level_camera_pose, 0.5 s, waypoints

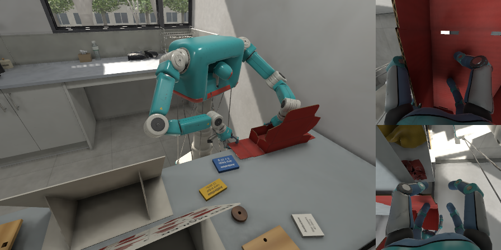R 242 626 740, 53 83 18, 32 -39 86, 55, tips 0 -34 123, 34 0 123, 0 34 123, -34 0 123. L 504 609 809, -5 97 24, 91 15 -40, 79, tips 0 47 123, 48 0 123, 0 -46 123, -34 0 122. Base. Camera 630, 0 57 82, 100 0 0
R560656435553583518532461586055t500500500i500500500m500500500r500500500 L626652452495597524591515460079t500500500i500500500m500500500r500500500 B500500500

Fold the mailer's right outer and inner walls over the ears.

R565642437553583518533461586055 L625655454491596527590519461077t500497501i499500500r496500501
